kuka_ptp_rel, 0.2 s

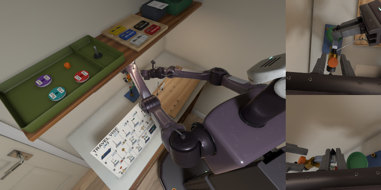R joints 67 5 -81 52 -11 -5 -63, 735 163 217, 64 68 -35, 29 -64 -71, 12. L joints 63 -1 3 49 25 -108 94, 708 225 267, 9 -18 -98, -89 -46 1, 33. Torso joints 834. Base. Camera 15 390 988, 55 -20 -81, -41 -91 -5

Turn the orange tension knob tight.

R: GRIP(0.2)
L: PTP_REL {A1 -2.14, A2 0.32, A3 -2.59, A4 3.71, A5 2.21, A6 1.25, A7 17.25}
